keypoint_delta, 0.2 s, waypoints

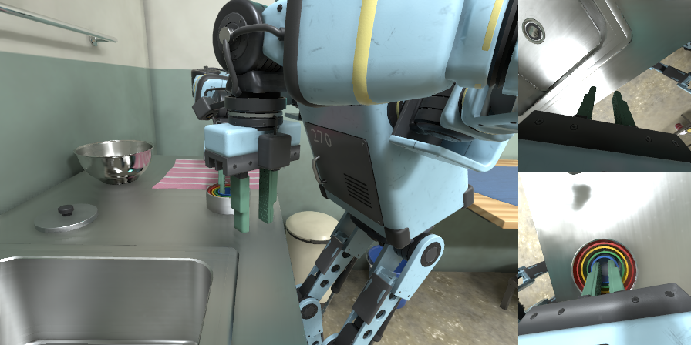R -70 257 619, 1 95 -31, -100 0 -2, 13. L -2 169 322, 1 100 -1, 77 0 64, 30. Base. Camera 1205, 1 32 95, 100 -3 0

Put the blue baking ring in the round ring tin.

R500502500504499500495499500 L500500500
